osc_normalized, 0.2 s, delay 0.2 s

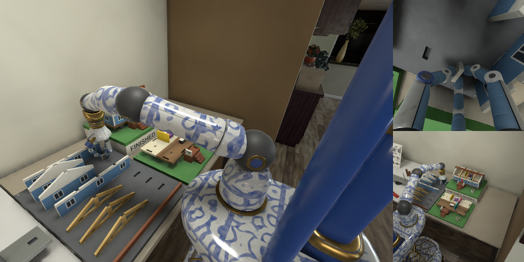R 679 36 24, 0 0 -100, 100 0 0, 14, tips 0 -14 147, 15 9 147, -11 7 148. Base. Camera 27 415 558, 38 -77 -51, -88 -48 7

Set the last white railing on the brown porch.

[0.000, 0.000, 0.000, 0.000, 0.000, 0.000, 0.70, 0.000, 0.066, -0.059, -0.073, -0.046, -0.082, 0.077, -0.046, -0.089, 0.000, 0.000, 0.000]
